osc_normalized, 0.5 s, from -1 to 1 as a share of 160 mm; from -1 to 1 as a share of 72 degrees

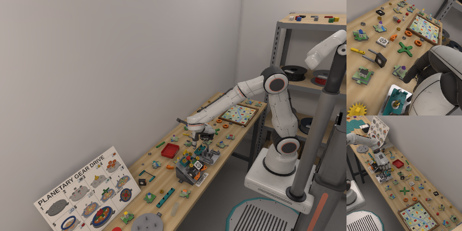R 516 107 105, 17 1 -98, 1 -100 -1, 50, tips 21 18 177, 21 115 178, 9 62 105, -14 57 93, -30 56 83. Base. Camera -60 1024 1004, 54 -65 -54, -80 -60 -8

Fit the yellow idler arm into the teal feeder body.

[0.000, 0.000, 0.000, 0.000, 0.000, 0.000, -0.07, 0.000, -0.122, 0.006, 0.000, 0.131, 0.004, 0.000, 0.000, 0.000, 0.000, 0.000, 0.000, 0.000, -0.006, 0.004, 0.000, 0.000, 0.000]
